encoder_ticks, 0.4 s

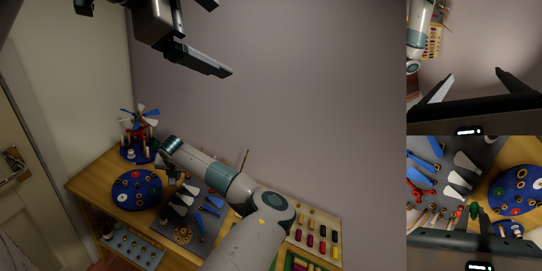R joints 77 7 -95 94 -121 73 -122, 613 122 899, 30 20 -93, -55 84 0, 26. L joints 135 18 -75 117 77 -94 46, 518 -39 1504, 87 -20 -44, 46 64 61, 128. Torso joints 762. Base. Camera 163 -259 1610, 66 40 -63, 60 -79 12
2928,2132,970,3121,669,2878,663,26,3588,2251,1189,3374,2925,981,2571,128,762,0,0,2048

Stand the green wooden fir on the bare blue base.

2894,2055,955,3180,601,2971,866,16,3587,2250,1189,3373,2925,981,2570,128,762,0,0,2048
